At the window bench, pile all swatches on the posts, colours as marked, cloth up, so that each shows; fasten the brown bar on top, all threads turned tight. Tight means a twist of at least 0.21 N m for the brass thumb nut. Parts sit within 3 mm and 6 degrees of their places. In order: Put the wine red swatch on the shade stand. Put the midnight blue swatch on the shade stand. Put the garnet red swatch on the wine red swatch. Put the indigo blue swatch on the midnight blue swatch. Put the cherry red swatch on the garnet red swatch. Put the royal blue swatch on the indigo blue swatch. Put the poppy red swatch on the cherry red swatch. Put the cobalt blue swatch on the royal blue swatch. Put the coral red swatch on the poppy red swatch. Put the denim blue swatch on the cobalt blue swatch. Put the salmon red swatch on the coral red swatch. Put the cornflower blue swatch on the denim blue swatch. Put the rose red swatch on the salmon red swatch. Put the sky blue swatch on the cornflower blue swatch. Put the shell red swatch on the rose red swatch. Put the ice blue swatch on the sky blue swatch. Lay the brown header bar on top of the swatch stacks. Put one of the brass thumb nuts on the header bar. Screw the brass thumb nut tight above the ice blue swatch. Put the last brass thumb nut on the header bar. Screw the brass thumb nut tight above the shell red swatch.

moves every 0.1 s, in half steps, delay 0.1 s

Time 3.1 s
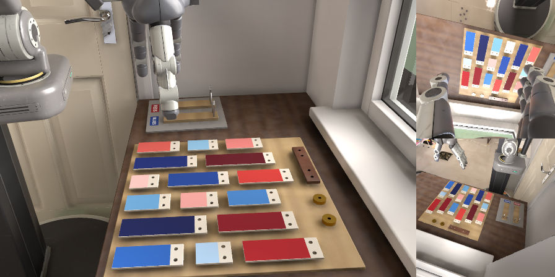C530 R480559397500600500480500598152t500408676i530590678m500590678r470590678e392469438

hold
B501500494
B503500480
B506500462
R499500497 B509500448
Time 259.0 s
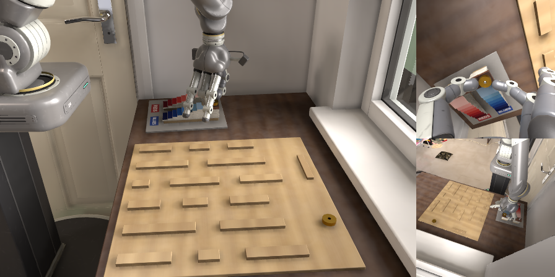C530 R502620509499600500455500410026t500474658i530616664m500523660r470615665e442482473

Ri500503497r500504496
Ri500505496
Ri500505496
Rr500501499
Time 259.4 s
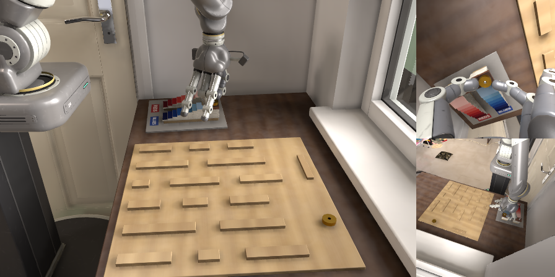C530 R502620509499600500455500410025t500474658i530620661m500523660r470623658e441482473

hold
R500496500t500498500i500501499m500502500
R500478500
R503458495
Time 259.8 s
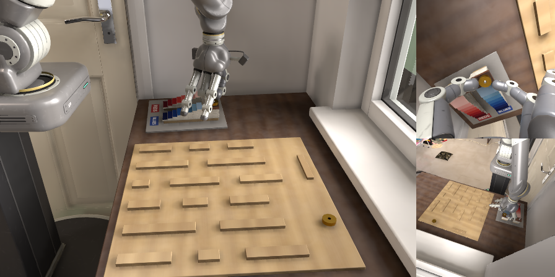C530 R502619509499600500455500410027t500474658i530623658m500524660r470624657e441482473

R514452467i500502498
R529458436
R540478415500498500500
R547496405500496500500
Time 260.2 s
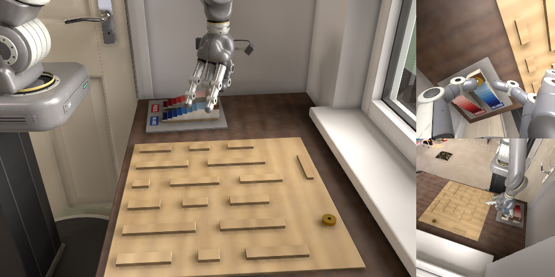C530 R507609500500600500456500410029t500473658i530623659m500525660r470624657e436478470

R547504401499492502500e522516455
R548504399500490500500
R548504399500490500500
R547504401500490500500
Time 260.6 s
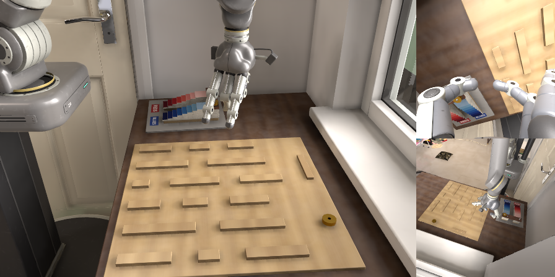C530 R517610478499600501461500408029t500473658i530623659m500525660r470624657e440481461

R550504400498490499500
R548504399499490497500
R547504401501490498500e522532451
R547504401500492500500e524536452
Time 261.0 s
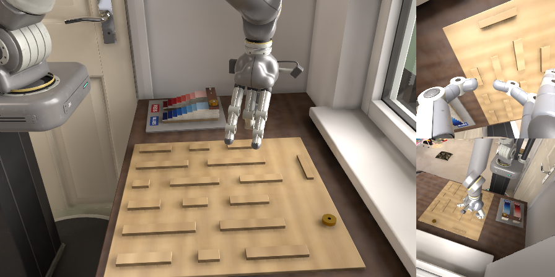C530 R528611456499600500469500405029t500473658i530623659m500525660r470624657e445487452

R548504399498492499500e526538457
R547502401498490499500e526540457
R547502401499490497500
R550504400499490497500
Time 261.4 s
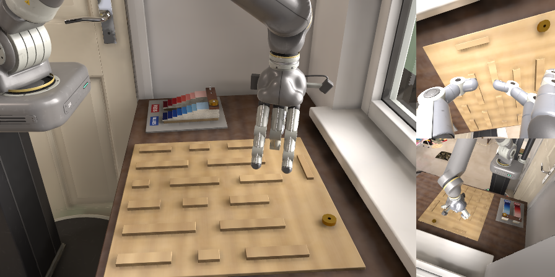C530 R538611434499600500476500403029t500473658i530623659m500525660r470624657e451495442

R549504402500490500500
R547504401500490500500
R548504399499490497500
R546506402499490497500
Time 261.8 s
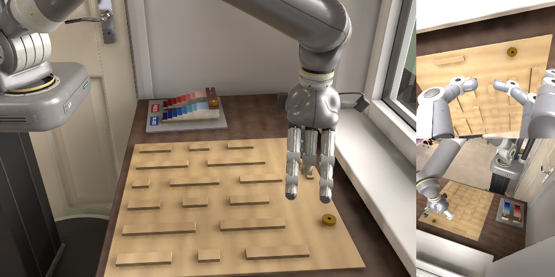C530 R549612411499600501484501401029t500473658i530623659m500525660r470624657e458508433

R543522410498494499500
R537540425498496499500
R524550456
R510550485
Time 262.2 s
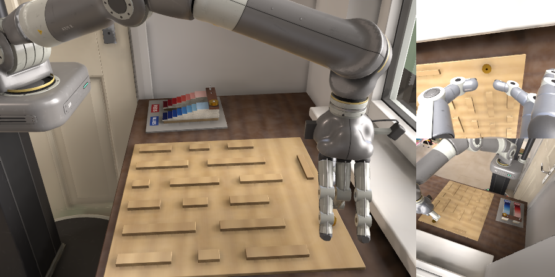C530 R557618393499600500489500401029t500473658i530623659m500525660r470624657e466528428

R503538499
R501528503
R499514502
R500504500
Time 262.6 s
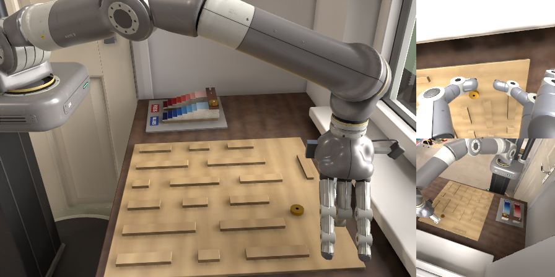C530 R558626392500600500489500401029t500473658i530623659m500525660r470624657e468534427

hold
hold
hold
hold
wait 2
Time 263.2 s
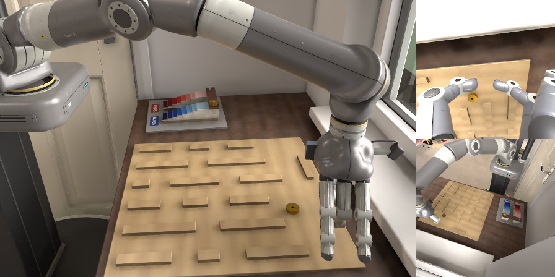C530 R558626392500600500489500401029t500473658i530623659m500525660r470624657e468534427

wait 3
R485494508e484472492
R469488518e470444488
R451488527
R440496535
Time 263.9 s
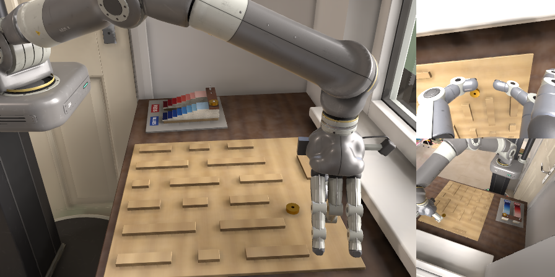C530 R553625395500600500489500401029t500473658i530623659m500525660r470624657e465528425

R445500533
R460500522
R474506516
R481510511
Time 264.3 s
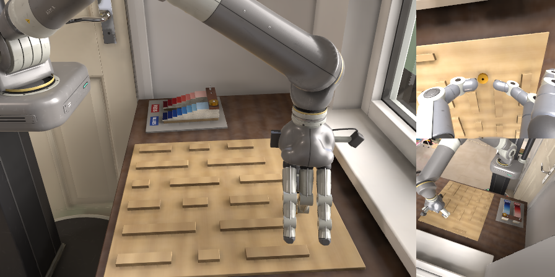C530 R543625401500600500489500401029t500473658i530623659m500525660r470624657e457514425

hold
R497500501
hold
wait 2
R500514500
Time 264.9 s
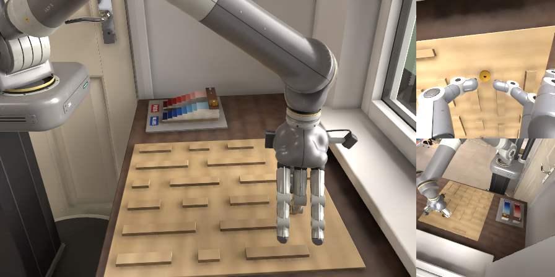C530 R541626402500600500489500401029t500473658i530623659m500525660r470624657e456512425

R500528500
R501532498
R501526498
R500514500
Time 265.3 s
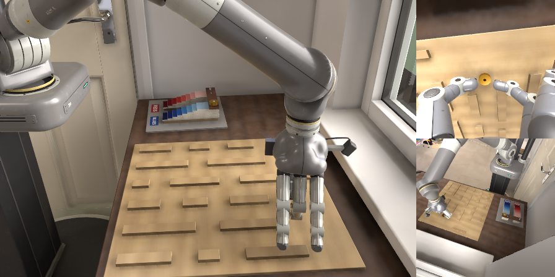C530 R541631402500600500489500401029t500473658i530623659m500525660r470624657e457514425

hold
hold
R500500500
hold
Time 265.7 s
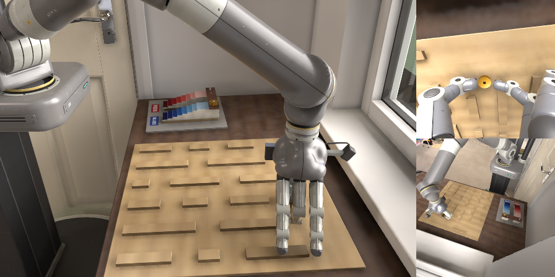C530 R541633402500600500489500401029t500473658i530623659m500525660r470624657e458515425

Rt500506500i500502498m500495500
hold
Rm500495500
Rt500498500m500498500
Rt500500499i500502498m500497498r500499501
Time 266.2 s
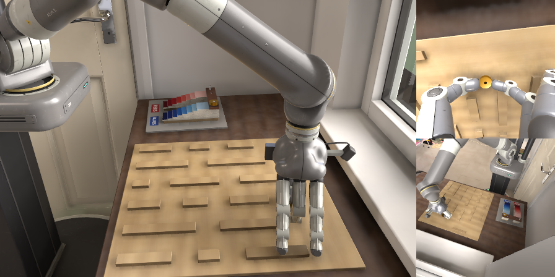C530 R541633402500600500489500401021t500477658i530622660m500521661r470624657e458515425

Rt500501498i500499501m500495497r500495504
Ri500497503r500493506
Rt500503499i500496503m500496499r500493506
Ri500496503r500493506
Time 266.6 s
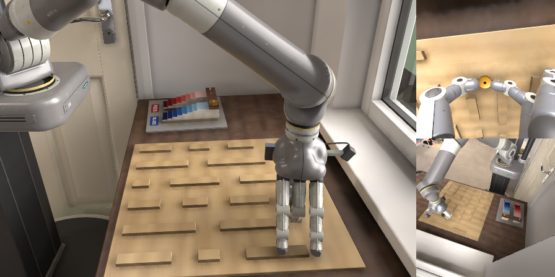C530 R541633402500600500489500401020t500476657i530619662m500520659r470621660e458515424

Ri500496503r500492506
Ri500494504m500496499r500492506
Rt500504498i500494504m500495498r500492506
R499496502i500493505m500494497r500492506
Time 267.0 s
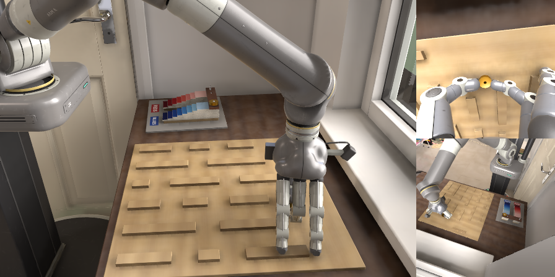C530 R541632402500600499489499401020t500476658i530614666m500520660r470618663e458515425

R499488502t500505498i500492505m500493497
R499470502i500492505r500492505
R499444502r500492505
R496422518501494498500i500495503r500492505
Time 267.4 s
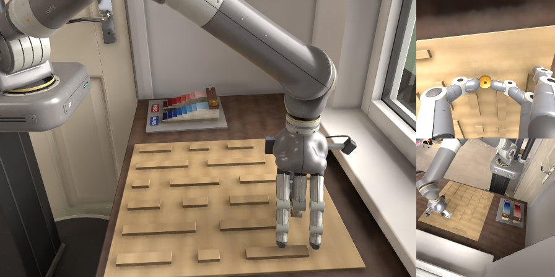C530 R541628402500600499489499401020t500477658i530604672m500520660r470609669e457513425

R488416543500486500500r500492505e468446520
R480434568500472500500i500497501r500493504
R472464587500452500500
R468486600501440503500i500498501r500497501
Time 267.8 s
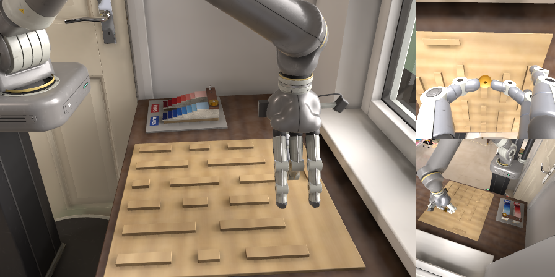C530 R538612413501600499505499400020t500477658i530599675m500520660r470600674e450502430

R468496605501438503500i500496501r500498501
R470500606500436500500r500497501
R468500605500436500500e480474517
R468498605502438501500
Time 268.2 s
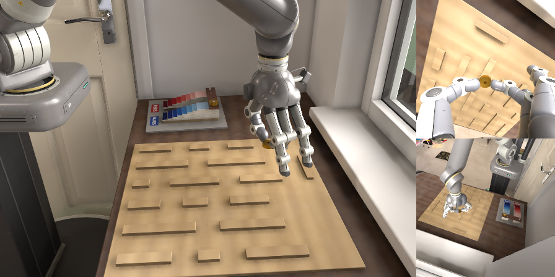C530 R531611436501600499552499414020t500477658i530595676m500520660r470597676e445493436

R468498600502438501500i500500501r500498500
R469500603502438501500
R468500605502438501500
R469500603502438501500e496490516
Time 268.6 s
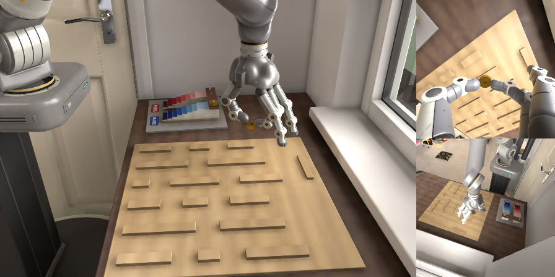C530 R524611459501600500586499448020t500477658i530595676m500520660r470594676e442489440

R469498603502438501500e499494515
R469498603502438501500e503496517
R468500605502438501500e508498520
R469500603502438501500e513502520
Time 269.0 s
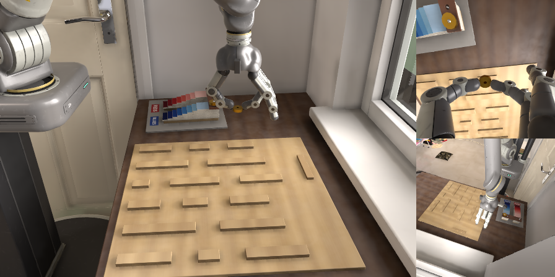C530 R517611482501600501600499495020t500477658i530595677m500520660r470594676e442487445

R469500603503438499500e514504521
R466500604502442501500e517506524
R468498605500448500500e522508529
R471498604500462500500
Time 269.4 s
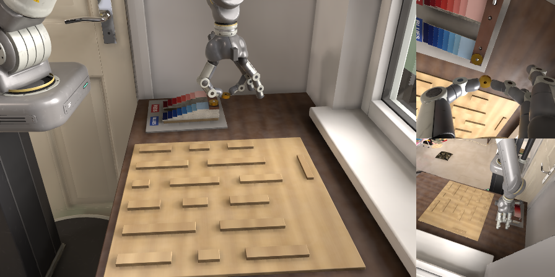C530 R510611505500600502592499540020t500477658i530595677m500520660r470594676e445488450

R469500603
R467500602
R470500601
R474508583
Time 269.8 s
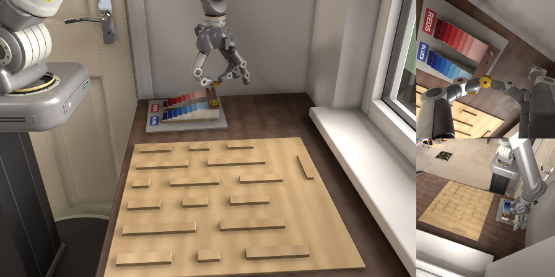C530 R504611525500600502586499550020t500477658i530595677m500520660r470594676e450489461

R482520554
R493520528503500499500
R498510508
hold
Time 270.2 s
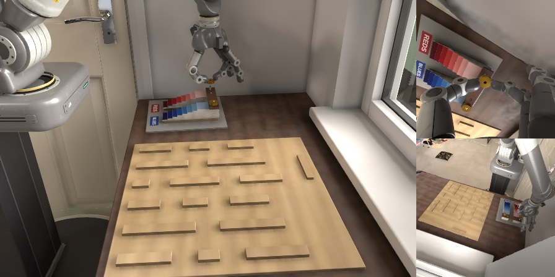C530 R500614539500600502587499550020t500477658i530595677m500520660r470594676e454491469

hold
hold
R500500500
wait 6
R500508500
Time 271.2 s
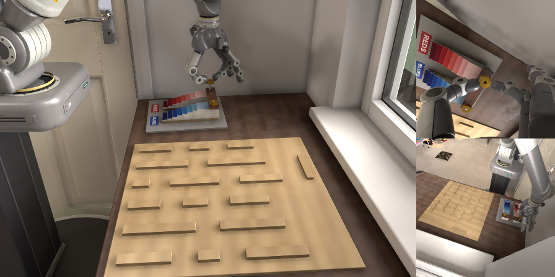C530 R500615539500600503587498550020t500477658i530595677m500520660r470594676e454491468

R498514499e511510496
R498512499
hold
hold
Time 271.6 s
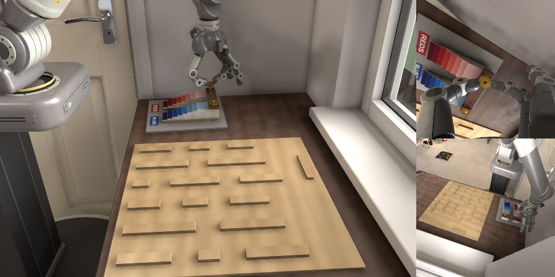C530 R500617539500600503587498550020t500477658i530595677m500520660r470594676e455493468

R500500500
R500502500
hold
R500508500
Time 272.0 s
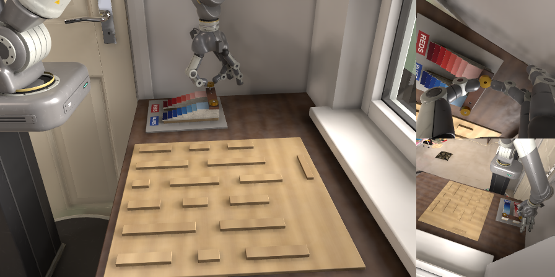C530 R500617539500600503587498550020t500477658i530595677m500520660r470594676e455493468

R500514500
R500510500
hold
hold
R500504500499544502500t500506497i500500499m500491496r500501500
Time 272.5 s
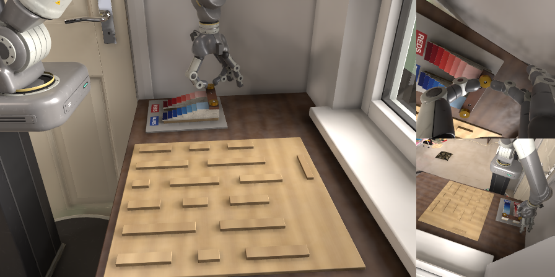C530 R500619539500600503587498550019t500477658i530595677m500520660r470594676e456494468

R500504500499588502500m500490496
R500502500499604502500
R500502500501604503500e485488521
R500502500501606503500
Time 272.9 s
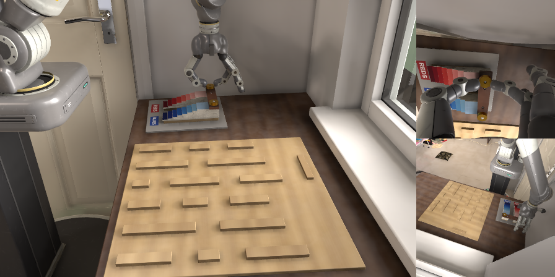C530 R500619539500600502600500500019t500477658i530595676m500519660r470595676e453491473

R500502500501604503500
R500502500499574502500
R499502502499530502500
R499502502500506500500
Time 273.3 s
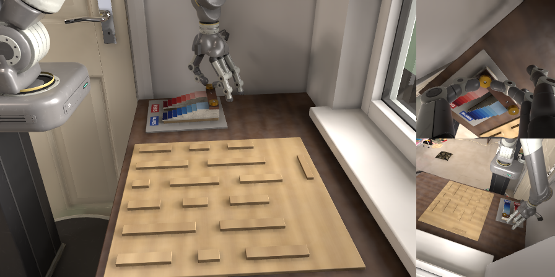C530 R500619538500600503579502439019t500477658i530595676m500519660r470595676e450488477

hold
Rt500506497m500491497
R500502500t500503499m500496499
R500498500500498500500t500499500m500501500
R500498500500466500500t500498500m500502500
